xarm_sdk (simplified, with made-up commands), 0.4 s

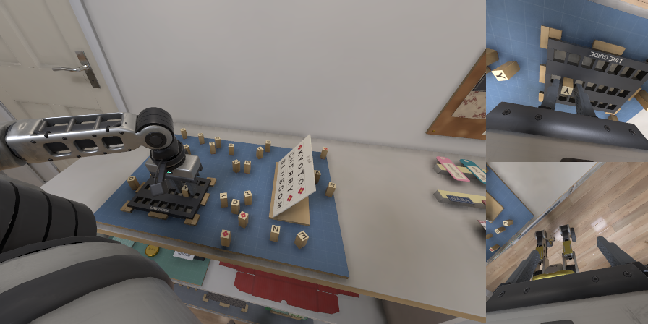R 289 -170 264, 0 0 -100, 0 -100 0, 110. L 288 380 47, 16 7 -99, -42 91 0, 30. Base. Head 37 40. Camera 108 51 431, 61 46 -65, 60 -80 0
right.set_servo_cartesian([289.5, -170.2, 264.0, -180.0, 0.0, -0.1])
right.set_gripper_position(850)
left.set_servo_cartesian([288.1, 380.4, 46.6, -179.8, 9.7, -155.3])
left.set_gripper_position(231)
base.move(0.0, 0.0, 0.0)
head.move(37.1, 40.2)

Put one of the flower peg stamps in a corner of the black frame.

right.set_servo_cartesian([289.4, -170.0, 264.3, -180.0, 0.0, -0.1])
left.set_servo_cartesian([288.0, 379.0, 76.9, -179.7, 9.8, -154.8])
